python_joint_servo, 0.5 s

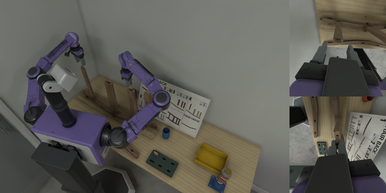R joints 109 39 92 96 60 128 107, 495 -145 466, 0 0 -100, 100 -7 0, 9. L joints 104 36 91 58 -37 -131 47, 624 296 458, 0 0 -100, -39 -92 0, 58. Torso joints 824. Base. Camera -341 -524 1381, 62 20 -76, 28 -96 -3
right.servo_j([1.898, 0.687, 1.603, 1.674, 1.054, 2.227, 1.868])
right.gripper.move(0.009)
left.servo_j([1.818, 0.630, 1.596, 1.011, -0.654, -2.293, 0.825])
left.gripper.move(0.058)
torso.move(0.824)
base.move(0.000, 0.000, 0.000)

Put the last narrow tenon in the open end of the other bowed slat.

right.servo_j([1.874, 0.721, 1.601, 1.711, 1.049, 2.204, 1.881])
right.gripper.move(0.000)
left.servo_j([1.818, 0.631, 1.597, 1.011, -0.654, -2.292, 0.824])
